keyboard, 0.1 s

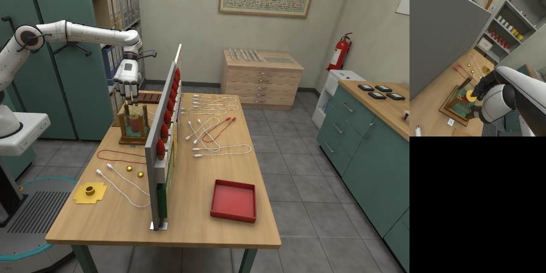R -324 557 1094, -1 100 0, 1 0 -100, 24, tips 21 44 177, 33 89 178, 9 89 178, -14 57 94, -30 55 85. Base. Camera 753, 3 57 82, 100 -6 0

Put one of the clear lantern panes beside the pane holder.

> f5
